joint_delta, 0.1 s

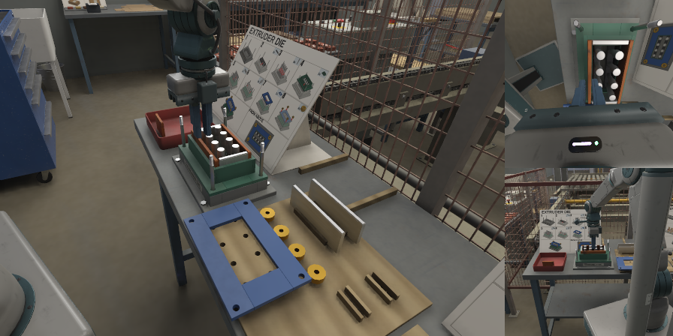R joints 10 19 17 110 -7 53 117, 513 34 127, 0 0 -100, 96 -28 0, 11. Torso joints 504. Base. Camera 143 -404 427, 64 51 -57, 64 -76 3

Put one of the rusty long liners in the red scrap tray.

R492504493503501492549500 B500500500
